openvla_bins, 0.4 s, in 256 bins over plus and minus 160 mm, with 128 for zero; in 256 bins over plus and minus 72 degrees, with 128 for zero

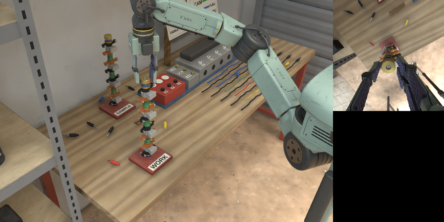R -70 -113 1104, -1 80 61, 95 -19 26, 39. Base. Camera 1674, 0 -79 -61

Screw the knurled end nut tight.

128 128 128 128 64 79 83 128 128 128
